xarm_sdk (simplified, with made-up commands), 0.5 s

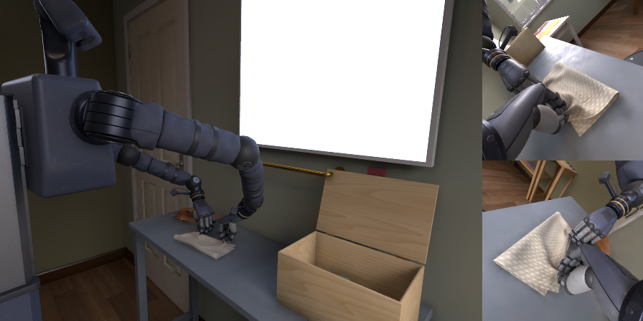R 551 -119 15, 0 3 -100, -7 100 3, 2, tips 16 45 120, 21 62 124, 4 62 124, -13 61 122, -28 62 109. L 542 26 15, -2 -5 -100, 31 95 -5, 0, tips 16 -44 121, 21 -56 124, 4 -55 123, -13 -54 122, -28 -56 109. Camera -224 -815 506, 77 62 -15, 63 -77 1
right.set_servo_cartesian([551.2, -119.2, 14.8, 178.4, 0.2, -176.0])
right.set_gripper_position(14)
right.move_thumb(15.7, 45.0, 119.9)
right.move_index(20.6, 61.6, 124.3)
right.move_middle(4.3, 61.5, 124.0)
right.move_ring(-12.7, 60.6, 122.0)
right.move_little(-27.9, 62.4, 109.4)
left.set_servo_cartesian([541.8, 26.5, 15.3, -177.0, -0.2, 162.1])
left.set_gripper_position(0)
left.move_thumb(16.3, -43.6, 121.3)
left.move_index(21.3, -56.3, 124.3)
left.move_middle(4.2, -55.2, 123.3)
left.move_ring(-12.6, -54.0, 121.6)
left.move_little(-27.9, -56.3, 109.5)

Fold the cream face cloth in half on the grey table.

right.set_servo_cartesian([552.0, -120.3, 12.0, 178.6, 0.1, -176.0])
right.set_gripper_position(0)
right.move_thumb(17.3, 53.3, 117.4)
right.move_index(20.0, 52.2, 122.6)
right.move_middle(4.2, 55.8, 123.4)
right.move_ring(-12.7, 56.2, 122.0)
right.move_little(-27.0, 58.2, 109.4)
left.set_servo_cartesian([541.0, 24.0, 12.6, -177.1, -0.3, 162.1])
left.set_gripper_position(2)
left.move_thumb(16.9, -55.6, 116.6)
left.move_index(19.9, -46.3, 121.6)
left.move_middle(4.0, -52.5, 122.8)
left.move_ring(-12.6, -52.1, 121.6)
left.move_little(-27.9, -53.3, 109.4)
